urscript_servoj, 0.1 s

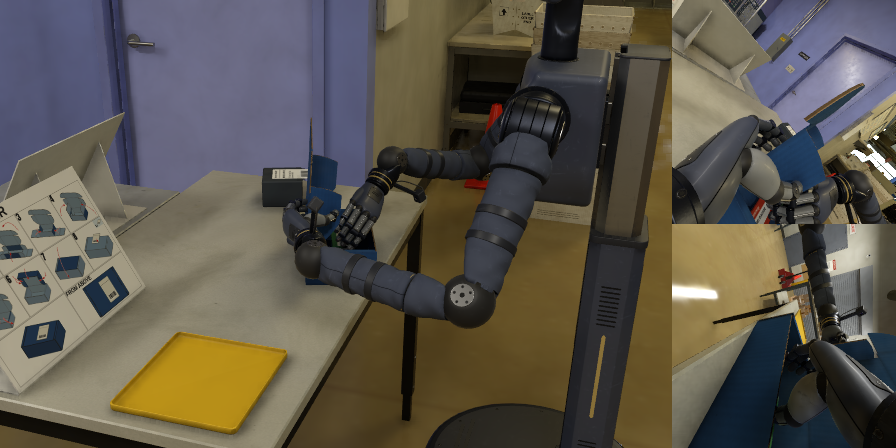R joints 29 25 -52 107 59 -51 -67, 465 49 818, 52 30 -80, -31 94 15, 60, tips 13 9 124, 21 84 125, 4 84 125, -13 86 122, -28 87 109. L joints 9 38 -13 94 126 -51 1, 501 158 930, -18 -98 -4, -98 18 -6, 62, tips 15 -8 124, 21 -85 125, 4 -85 125, -13 -85 122, -28 -87 110. Torso joints 666. Base. Camera -48 1661 1572, 29 -87 -39, -95 -32 1
servoj([0.5113, 0.4369, -0.9065, 1.8685, 1.0276, -0.8815, -1.1657]) # right
rq_move(96) # right
set_thumb([0.013, 0.009, 0.124]) # right
set_index([0.021, 0.084, 0.125]) # right
set_middle([0.004, 0.084, 0.125]) # right
set_ring([-0.013, 0.086, 0.122]) # right
set_little([-0.028, 0.087, 0.109]) # right
servoj([0.1547, 0.6636, -0.2271, 1.6401, 2.2041, -0.8836, 0.0146]) # left
rq_move(91) # left
set_thumb([0.015, -0.008, 0.124]) # left
set_index([0.021, -0.085, 0.125]) # left
set_middle([0.004, -0.085, 0.125]) # left
set_ring([-0.013, -0.085, 0.122]) # left
set_little([-0.028, -0.087, 0.110]) # left
set_torso([0.666])
set_base([0.000, 0.000, 0.0000])

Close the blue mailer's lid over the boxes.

servoj([0.5007, 0.4371, -0.9090, 1.8204, 1.0901, -0.8546, -1.2186]) # right
rq_move(89) # right
set_thumb([0.033, 0.007, 0.124]) # right
servoj([0.1135, 0.6613, -0.1900, 1.7148, 2.1695, -0.8683, -0.0807]) # left
set_little([-0.028, -0.088, 0.109]) # left
set_torso([0.665])
set_base([0.000, 0.000, -0.0001])
